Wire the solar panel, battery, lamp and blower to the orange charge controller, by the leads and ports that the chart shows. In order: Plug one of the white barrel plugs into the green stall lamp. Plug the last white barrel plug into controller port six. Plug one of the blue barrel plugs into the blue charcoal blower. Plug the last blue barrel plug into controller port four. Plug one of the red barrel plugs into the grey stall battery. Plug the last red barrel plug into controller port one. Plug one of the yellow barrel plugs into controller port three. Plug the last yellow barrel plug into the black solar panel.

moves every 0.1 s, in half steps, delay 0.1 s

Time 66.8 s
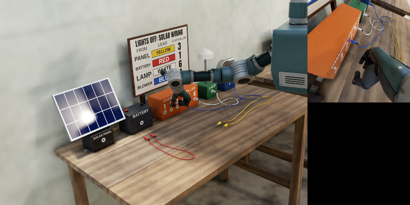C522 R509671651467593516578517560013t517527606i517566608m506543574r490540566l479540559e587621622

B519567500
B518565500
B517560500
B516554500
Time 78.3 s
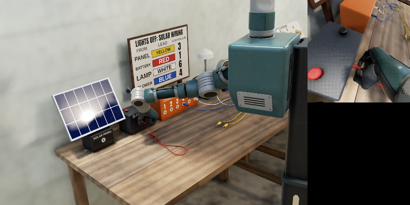C522 R469683631467593516578518560003t518534606i519558609m506545562r490543556l478542551e544620587

Rt500494500i499507499m500500502r500499501l500499501
Rt499492500i498509499m500499506r500500503
Rt500496501i499507500m500498507r500499505l501498505
Rt500499500m500498508r500497505l501499504
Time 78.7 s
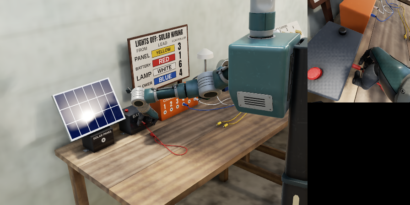C522 R469683631467593516578517560013t517527606i517565608m506544566r490543558l478541552e544620587

Rm500500506r500498506
R502498496t500501500r500500503l500499505
R504496495i500499500m500501502r500501503
R505494494r500500502
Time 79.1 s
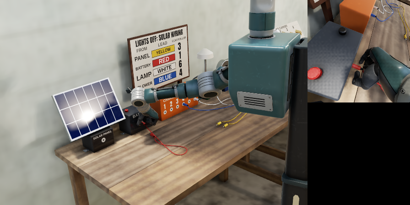C522 R469683631467593516578517560013t518527606i517567608m506543573r490541564l478539557e544620587

R507490492m500500501
R510480487
R516468478r500499501
R526464461504500495500
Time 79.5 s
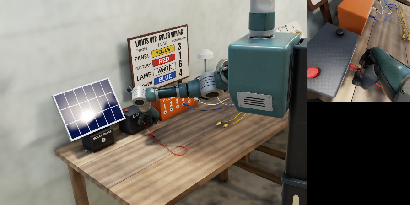C522 R470680629467593516578517560013t518527606i517566608m506543574r490541565l478539560e546621589

R533472440508498491500e526512508
R538496424512498486500
R538520417515496484500
R528532431514496485500
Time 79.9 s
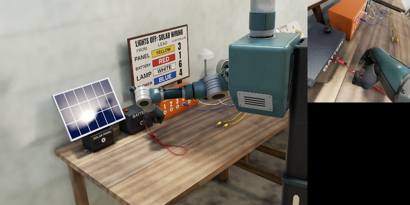C522 R478677617473594522578508561012t518528606i517566608m506543574r490540566l478539560e552624590

R518528454510498490500
R509516478
hold
hold
